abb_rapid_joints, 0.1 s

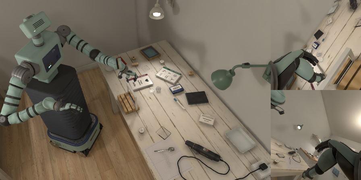R joints -4 58 -6 138 0 -47 86, 460 -297 272, 76 13 -64, 65 -6 76, 73, tips 13 -3 104, 18 82 105, 3 82 106. L joints 72 5 -12 52 36 -120 97, 656 109 221, -10 -1 -99, -81 -58 9, 36, tips 13 -15 105, 18 -64 105, 4 -64 105. Torso joints 270. Base. Camera 1197 -999 1462, -28 61 -74, 93 36 -6
T_ROB_R: MoveAbsJ [-3.9,58.2,-5.5,137.8,0.0,-47.4,86.0], vmax, fine, tool0;
T_ROB_R: g_MoveTo 72.7;
T_ROB_R: Set_thumb [12.8,-3.3,104.2];
T_ROB_R: Set_index [17.8,81.9,105.2];
T_ROB_R: Set_middle [3.3,81.9,105.6];
T_ROB_L: MoveAbsJ [71.9,4.9,-12.4,52.0,35.7,-120.3,96.8], vmax, fine, tool0;
T_ROB_L: g_MoveTo 36.4;
T_ROB_L: Set_thumb [12.5,-15.0,104.6];
T_ROB_L: Set_index [18.0,-64.0,105.2];
T_ROB_L: Set_middle [3.8,-64.0,105.3];
Set_torso [269.6];
Set_base [0.0,0.0,0.0];

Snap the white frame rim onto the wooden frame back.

T_ROB_R: g_MoveTo 73.1;
T_ROB_R: Set_thumb [12.0,-3.3,104.9];
T_ROB_R: Set_index [17.8,81.9,105.1];
T_ROB_R: Set_middle [3.3,82.1,105.6];
T_ROB_L: MoveAbsJ [74.3,1.7,-12.8,45.8,32.0,-117.8,104.9], vmax, fine, tool0;
T_ROB_L: g_MoveTo 36.8;
T_ROB_L: Set_thumb [12.7,-14.5,104.6];
T_ROB_L: Set_index [17.9,-63.5,105.2];
T_ROB_L: Set_middle [3.8,-63.5,105.3];
Set_base [-0.2,-0.1,0.0];
